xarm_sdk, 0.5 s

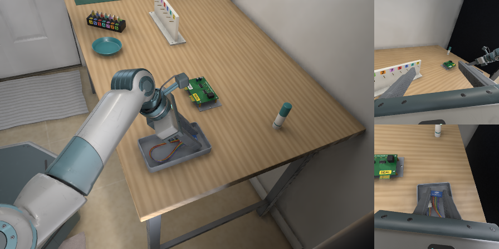R 710 -340 24, 58 -8 -81, -13 -99 0, 33. L 632 197 206, 70 -67 -25, -56 -73 38, 128. Camera 489 -735 621, 28 58 -77, 94 -33 9
right.set_servo_cartesian([709.6, -339.6, 24.4, 180.0, -36.1, -7.6])
right.set_gripper_position(222)
left.set_servo_cartesian([631.5, 197.0, 205.8, 123.1, -62.7, 16.0])
left.set_gripper_position(850)

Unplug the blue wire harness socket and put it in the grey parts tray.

right.set_servo_cartesian([710.3, -339.8, 24.6, 180.0, -36.1, -7.6])
right.set_gripper_position(288)
left.set_servo_cartesian([631.6, 197.0, 205.8, 123.1, -62.8, 16.0])
